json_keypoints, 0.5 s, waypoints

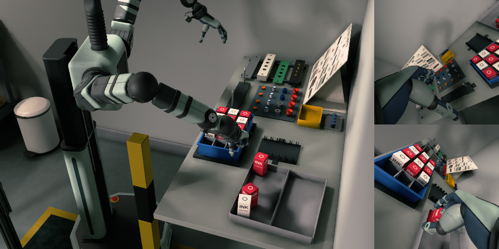R 577 -230 129, 2 3 -100, 53 85 4, 26, tips 12 13 105, 13 66 106, 6 36 62, -9 34 55. L 468 227 345, 0 0 -100, -100 0 0, 81, tips 13 10 103, 18 -89 104, 3 -89 105, -11 -90 102. Base. Camera 543 -1395 1076, -10 81 -58, 99 10 -3
{"right": {"points": [574.5, -234.3, 248.5, 564.9, -249.7, 127.7, 589.0, -210.8, 129.5], "thumb": [12.3, 12.5, 104.6], "index": [12.8, 65.7, 105.6], "middle": [5.7, 36.2, 61.6], "ring": [-8.6, 33.6, 55.2]}, "left": {"points": [468.5, 226.7, 464.7, 418.1, 226.8, 344.7, 518.7, 226.7, 344.6], "thumb": [12.6, 10.3, 103.3], "index": [17.7, -89.0, 104.3], "middle": [3.4, -89.5, 105.3], "ring": [-10.6, -90.1, 102.1]}, "base": [0.0, 0.0, 0.000]}

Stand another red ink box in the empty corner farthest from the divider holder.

{"right": {"points": [623.9, -375.8, 234.9, 607.1, -390.0, 114.7, 640.2, -358.8, 115.0], "thumb": [12.2, 12.5, 104.6], "index": [12.7, 65.5, 105.5], "middle": [5.7, 36.2, 62.2], "ring": [-8.6, 33.6, 55.4]}, "left": {"points": [469.1, 225.9, 464.6, 418.6, 225.9, 344.7, 519.2, 225.9, 344.5]}, "base": [-0.1, 0.0, 0.000]}
